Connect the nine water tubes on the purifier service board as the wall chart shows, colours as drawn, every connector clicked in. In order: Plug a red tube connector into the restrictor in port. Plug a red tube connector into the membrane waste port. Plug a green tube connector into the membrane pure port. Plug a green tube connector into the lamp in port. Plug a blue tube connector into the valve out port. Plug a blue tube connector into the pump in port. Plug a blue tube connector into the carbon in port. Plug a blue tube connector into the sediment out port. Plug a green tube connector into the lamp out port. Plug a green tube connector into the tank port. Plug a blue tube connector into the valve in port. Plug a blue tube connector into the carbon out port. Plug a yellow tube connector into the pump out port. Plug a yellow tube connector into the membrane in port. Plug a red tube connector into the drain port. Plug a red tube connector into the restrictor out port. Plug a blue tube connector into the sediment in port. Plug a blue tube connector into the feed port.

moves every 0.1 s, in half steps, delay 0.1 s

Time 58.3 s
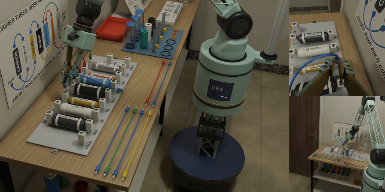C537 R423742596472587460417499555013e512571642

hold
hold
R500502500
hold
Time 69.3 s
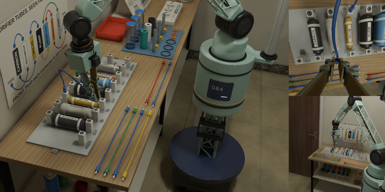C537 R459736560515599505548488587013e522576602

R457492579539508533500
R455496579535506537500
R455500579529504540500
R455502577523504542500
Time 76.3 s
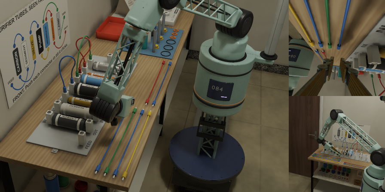C537 R493754578523550584404500527023e521616557

hold
R500516500
R500534500
R500548500
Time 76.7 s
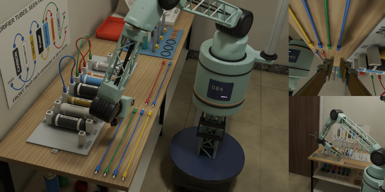C537 R493755578523550583404500527024e521617557

R500552500
R500542500
R500524500
R500510500498498500500
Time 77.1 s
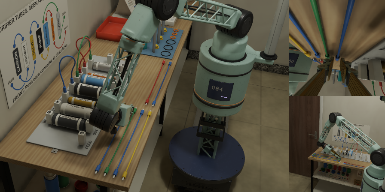C537 R493766578524549584404500527023e518625554

hold
R500500500
hold
hold
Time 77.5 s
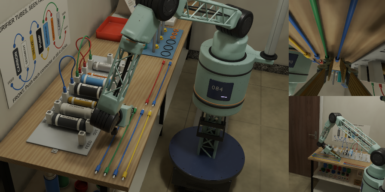C537 R493767578523550584404500526023e518626554

R500500500500500500490
R500500500500500500490
R500500500500500500490
R500500500500500500490
R500500500500500500493
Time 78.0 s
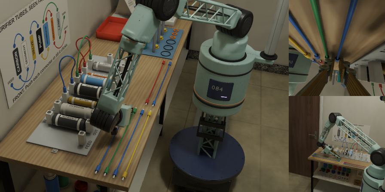C537 R493767578523550584404500526014e518626554

R500500500500500500493
R500498500500500500493
R500490500
R500480500
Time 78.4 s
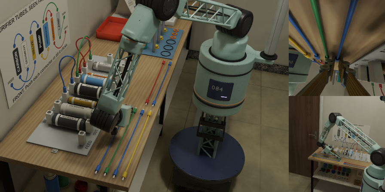C537 R493767578523550584404500526013e518625554

R500464500
R500450500
R500442500
R500444500
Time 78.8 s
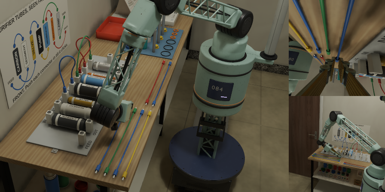C537 R493759578523550583403500526013e520619556

R500456500
R500472500
R500488500
hold
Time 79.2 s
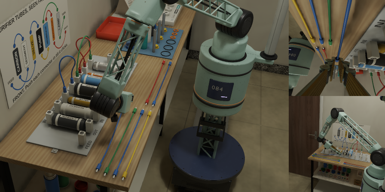C537 R493750578523551583404500526013e523612558

hold
hold
R500488510496502502500
R500474522490502504500
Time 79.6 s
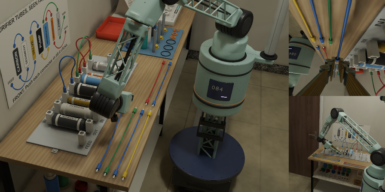C537 R493749578523550584404500526013e522612558

R499454540482504508500
R499440550476504510500
R495432554472504510500
R491430554472506512500
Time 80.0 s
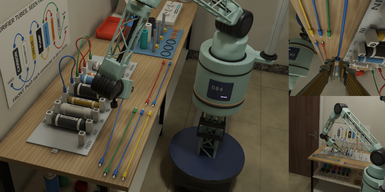C537 R493741586522560577404498528013e526596570

R481428552474506512500
R465424547472506512500
R447426535470506512500
R428438515468506514500
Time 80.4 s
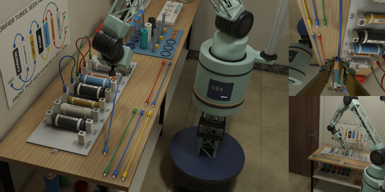C537 R488725597517577562406495533013e534571593

R414454495468506516500
R408470477468506518500
R407486465466504519500
R409498457464504521500
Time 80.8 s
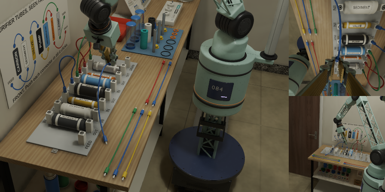C537 R471714597512591540408494539013e537561610

R413508453462504521500
R417514449460504521500
R417520447460506521500
R421526447460506521500
